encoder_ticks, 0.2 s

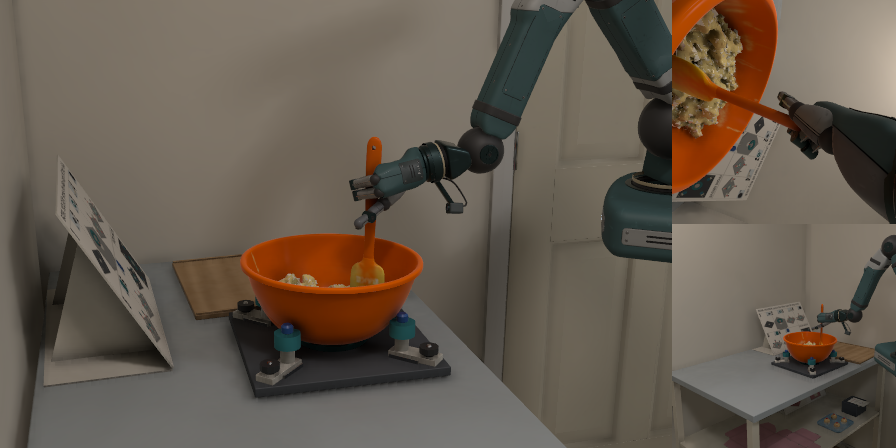R joints -36 26 131 -57 -74, 543 320 246, 95 -2 -31, 6 99 11, 0, tips 65 95 80, 23 46 56, 5 45 53. Torso joints 712. Base. Camera 29 1611 606, 36 -89 -28, -93 -38 0
1635,2343,3541,1403,1209,0,65,95,80,23,46,56,5,45,53,712,0,0,2048

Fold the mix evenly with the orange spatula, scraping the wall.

1612,2376,3452,1473,1242,0,65,95,80,23,49,55,5,47,52,712,0,0,2048
